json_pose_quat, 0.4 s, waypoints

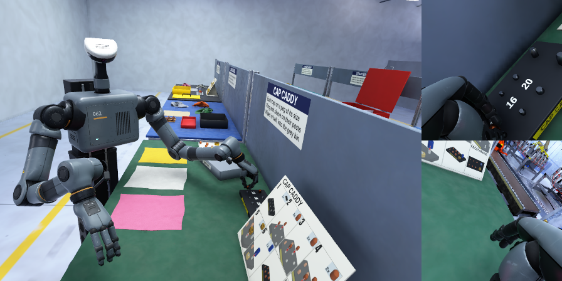R 568 -274 130, 0 0 -100, 100 0 0, 96, tips 17 -13 122, 29 106 123, 6 107 125, -18 107 121. L 601 430 64, -1 2 -100, -83 -56 0, 4, tips 17 -36 123, 24 -57 124, 6 -55 124, -14 -42 57. Base. Camera 1164 -517 665, -62 71 -33, 74 67 6
{"right": {"position": [0.568, -0.274, 0.130], "rotation": [0.000, -0.707, -0.707, 0.000], "gripper": 0.096, "thumb": [0.017, -0.013, 0.122], "index": [0.029, 0.106, 0.123], "middle": [0.006, 0.107, 0.125], "ring": [-0.018, 0.107, 0.121]}, "left": {"position": [0.601, 0.430, 0.064], "rotation": [0.006, -0.882, 0.471, 0.008], "gripper": 0.004, "thumb": [0.017, -0.036, 0.123], "index": [0.024, -0.057, 0.124], "middle": [0.006, -0.055, 0.124], "ring": [-0.014, -0.042, 0.057]}, "base": [0.000, 0.000, 0.000]}

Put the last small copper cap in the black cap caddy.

{"right": {"position": [0.568, -0.273, 0.130]}, "left": {"position": [0.601, 0.431, 0.056], "rotation": [-0.005, -0.882, 0.471, -0.005], "gripper": 0.000, "thumb": [0.017, -0.046, 0.120], "index": [0.024, -0.054, 0.123], "middle": [0.006, -0.049, 0.121], "ring": [-0.013, -0.042, 0.057]}}
